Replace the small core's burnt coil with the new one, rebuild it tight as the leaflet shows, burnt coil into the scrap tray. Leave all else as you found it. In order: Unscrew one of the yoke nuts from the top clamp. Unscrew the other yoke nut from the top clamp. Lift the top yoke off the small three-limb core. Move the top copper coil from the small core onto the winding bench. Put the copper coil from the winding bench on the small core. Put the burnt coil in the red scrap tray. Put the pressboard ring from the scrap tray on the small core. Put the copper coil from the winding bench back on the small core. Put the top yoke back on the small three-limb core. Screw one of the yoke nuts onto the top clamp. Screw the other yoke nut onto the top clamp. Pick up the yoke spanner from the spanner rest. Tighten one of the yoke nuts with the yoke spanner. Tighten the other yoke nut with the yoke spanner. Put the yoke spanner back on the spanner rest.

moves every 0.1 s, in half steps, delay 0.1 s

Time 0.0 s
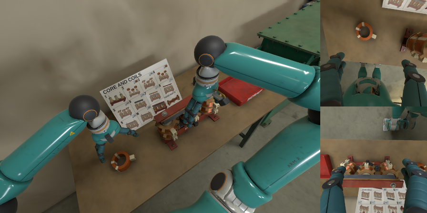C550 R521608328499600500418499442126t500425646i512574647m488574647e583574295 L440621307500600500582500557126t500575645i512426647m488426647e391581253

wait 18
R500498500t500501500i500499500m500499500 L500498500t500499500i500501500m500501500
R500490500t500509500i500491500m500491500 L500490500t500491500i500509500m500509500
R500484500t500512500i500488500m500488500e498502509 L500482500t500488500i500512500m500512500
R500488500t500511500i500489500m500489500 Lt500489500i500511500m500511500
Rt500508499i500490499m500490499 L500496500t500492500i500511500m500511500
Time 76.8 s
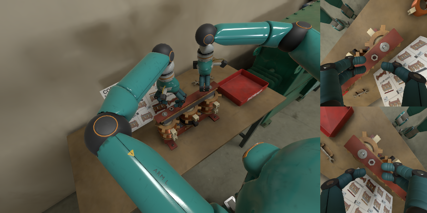C550 R532621375503600495483496402031t500476630i512523630m488524630e603576374 L493620352503600495404504528030t500524630i512477631m488477631e463562286

Lt500502502i500499502m500498502
Lt500511510i500489510m500489510
Lt500526516i500471516m500471516
Lt500538515i500457514m500457514
Lt500536507i500461506m500461506
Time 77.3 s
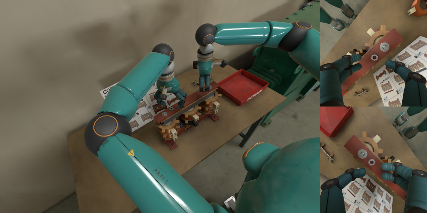C550 R532621375503600495482496402031t500476630i512523630m488524630e603575374 L493620352503600495404504528052t500535639i512466641m488465641e463561286

hold
Lt500514498
Li500497499
Lm500499500
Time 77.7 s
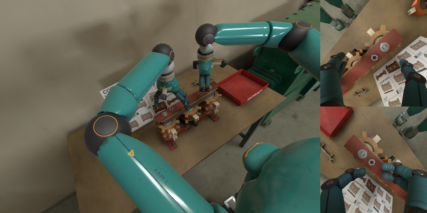C550 R532621375503600495482496402031t500476630i512523630m488524630e603576374 L493620352503600495404504528126t500573646i512427647m488427647e463561286

Rt500499501i500501502m500501502
Rt500490509i500511510m500510510
Rt500473517i500529517m500528517
Rt500458515i500543514m500542514
Rt500463507i500539506m500538506
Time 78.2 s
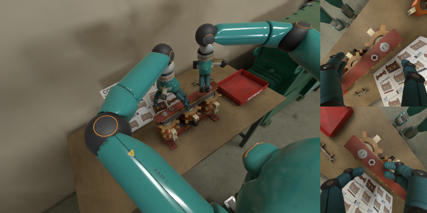C550 R532621375503600495482496402052t500465639i512535641m488535640e603576374 L493620352503600495404504528126t500575646i512426646m488426647e463561286

Rt500476500i500523500
Rt500488498i500510499m500511499
Ri500503499
hold
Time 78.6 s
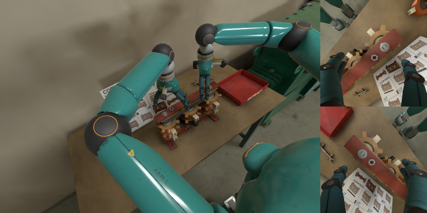C550 R532621375503600495482496402126t500429647i512572647m488571647e603576374 L493620352503600495404504528126t500575646i512426646m488426647e463561286

R500506500t500508500i500492500m500491500 L500506500t500493500i500508500m500507500
R500520500t500512500i500488500m500487500 L500520500t500488500i500513500m500512500
R500530500i500489500 L500530500i500512500
R502534501t500509499i500490499m500490499 L501534498t500491499i500510499m500510499
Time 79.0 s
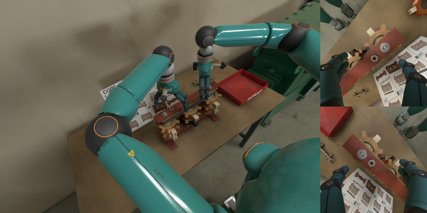C550 R532624375503600495482496402113t500434646i512564647m488564647e603576374 L493623352503600495404504528113t500566646i512436647m488435647e462562286

R500532500t500507499i500496499m500496499 L501532498t500493500i500505500m500503500
R500532500i500496500m500496500 L498532499t500495500i500503500m500504500
R500532500t500498500i500498500m500498500 L498534499t500503500i500503500
R501532503t500497500m500499500 L500534500t500503500i500501500m500502500
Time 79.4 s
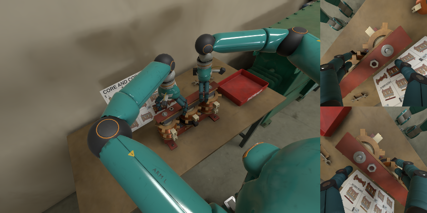C550 R532631375503600495482496402098t500442645i512558647m488557646e604580375 L493630352503600495404504528099t500558646i512443647m488441647e461566287

R499532502t500499500i500498500m500498500 L500532500t500501500i500502500
R500532500t500506501i500495501m500495501 L500532500t500493501i500504501m500505501
R500526500t500503500i500501500m500500501 L501524498t500498500i500501500m500501500
Ri500501500m500501500 L501512498t500494500i500503500m500504500
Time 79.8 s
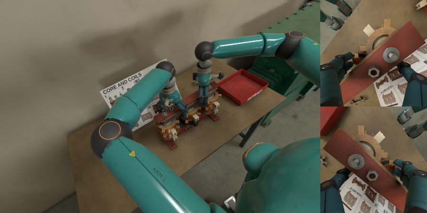C550 R532638375503600495482496402095t500443646i512554647m488554647e604584375 L493637352503600495404504528096t500558646i512446647m488444647e461570287

Lt500500499i500497500m500499499
Li500497500
Lt500502499
Rt500505500i500495500m500496500 Lt500496500i500504500m500505500
Lt500494500
Rm500495500
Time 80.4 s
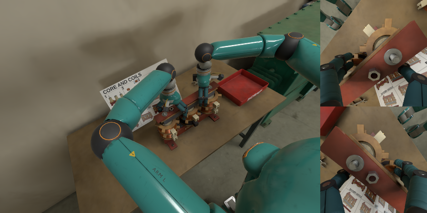C550 R532639375503600495482496402095t500444646i512555647m488556647e604585375 L493638352503600495404504528095t500557645i512444647m488445646e461571287

Rt500502500i500495500m500495500 Li500504500m500505500
Rt500502500i500495500m500495500 Li500504500m500505500
Ri500495500m500495500 Lt500499500i500504500m500505500
Rt500503500i500495500m500495500 Lt500497500i500505500m500505500
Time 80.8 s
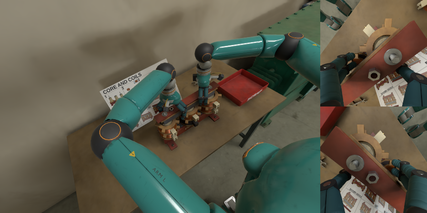C550 R532639375503600495482496402083t500448646i512548647m488548647e604585375 L493638352503600495404504528082t500551646i512451647m488453647e461571287

Rt500503500i500495500m500495500 Lt500497500i500505500m500505500
Rt500504500i500495500m500495500 Lt500496500i500505500m500505500
Rt500504500i500495500m500495500 Lt500496500i500505500m500501500
Rt500504500i500495500m500500499 Li500505500m500499500
Rt500503500i500495500m500501500 Lt500497500i500505500m500499500
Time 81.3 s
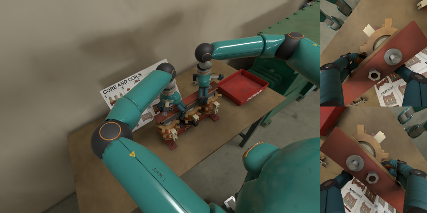C550 R532639375503600495482496402073t500453646i512542647m488544647e604585375 L493638351503600495404504528073t500547646i512457647m488456647e461571287

Rt500504500i500495500m500501500 Lt500497500i500505500
Rt500505500i500495500 Lt500495500i500505500
Ri500495500 Lt500495500i500505500
Rt500505500i500495500 Lt500495500i500505500
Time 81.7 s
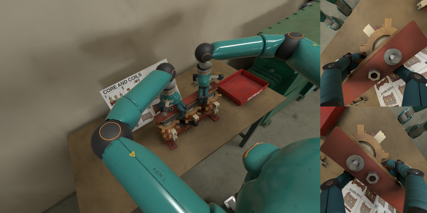C550 R532639375503600495482496402066t500458646i512536647m488545646e604585375 L493638352503600495404504528067t500543646i512463647m488455647e461571287

Rt500505500i500495500 Lt500495500i500505500
Rt500505500i500495500 Lt500501500i500505500
Rt500505500i500495500 Lt500501500i500505500
Rt500499500i500495500 L500500500i500505500
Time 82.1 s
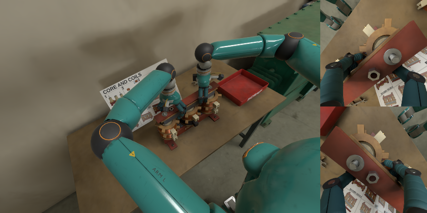C550 R532639375503600495482496402059t500462646i512531647m488545647e604585375 L493638352503600495404504528062t500540646i512468647m488455647e461571287

Rt500499500i500495500 Li500505500
Ri500495500 Li500506500
Ri500495500 Li500506500
Ri500495500 Li500506500
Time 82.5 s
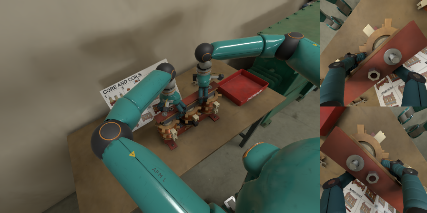C550 R532639375503600495482496402057t500461646i512525647m488545647e604585375 L493638352503600495404504528060t500541646i512474647m488455647e461571287

Rt500505499i500496499m500496500 Li500506500
Rt500520496i500487496m500485499 Lt500494500i500504499m500504500
Rt500532490i500478491m500475496 Lt500480496i500514495m500515499
Rt500536487i500474489m500472495 Lt500467490i500523490m500526496
R500500500500504500500t500536486i500472488m500470494 L500500500500498500500t500464488i500527488m500529495
R500500500500510500500e503492499 L500500500502492501500t500464487i500529488m500530494e501492498
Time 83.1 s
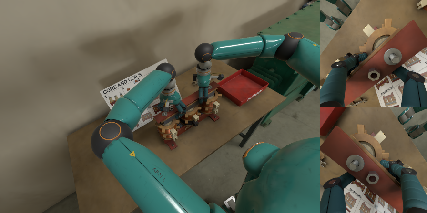C550 R532639375503600495483496401050t500465645i512522646m488542646e604585375 L493638352503600495404504528052t500537645i512478646m488457646e461571287

R500500500500516500500t500535487 L500500500502484501500m500530494e501490498
R500500500500520500500i500472489 L500500500500480500500
R500500500500520500500 L500500500500480500500
hold
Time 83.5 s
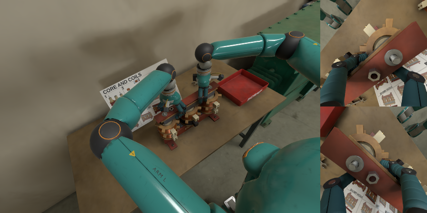C550 R532639375503600495480496402050t500465645i512522646m488543646e604584375 L493638352503600496403504525052t500537645i512479646m488457646e461570287

hold
R500494500 L497494501
R500488500 L497488501
R500482500 L500480500
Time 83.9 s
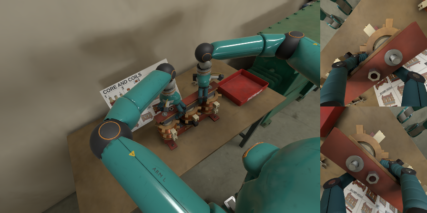C550 R532639375503600495480495402050t500465645i512522646m488543646e604584375 L493638352503600495403504525052t500537645i512479646m488457646e460570287

R501472498 L500472500
R501460498 L500460500
R501450498 L500450500
R501436498 L500436500
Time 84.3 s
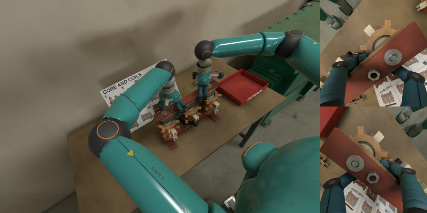C550 R532635375503600495480496402050t500465645i512522647m488543647e604583375 L493635352503600495403504525052t500537645i512479647m488457647e460569287

R503438499 L500438500
R500444500500522500500 L500442500
R501454498 L500452500
R501456498 L500454500
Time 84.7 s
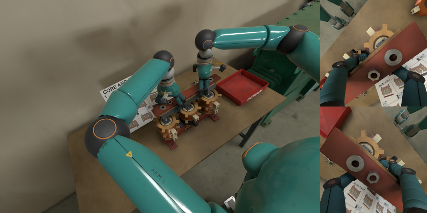C550 R532626375503600495479495402051t500465645i512522647m488543647e604578374 L493625352503600495403504526052t500537645i512479647m488457647e461565286

R503456499502520501500 L502454501e508478498
R501462498 L500460500e507480497
R501470498 L501468498e506484499
R501482498 L502480497e503490499
